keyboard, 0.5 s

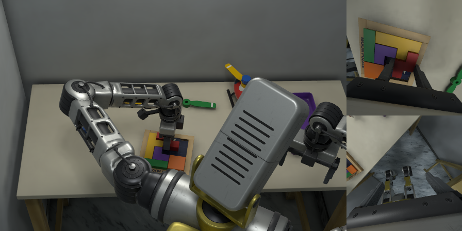R 393 1150 780, 0 100 0, 90 0 -44, 110. L 48 1397 1052, 0 100 -1, 13 1 99, 50. Base. Camera 1448, 4 77 64, 100 -5 0

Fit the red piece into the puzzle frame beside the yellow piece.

L> d1 f8 w1 x12
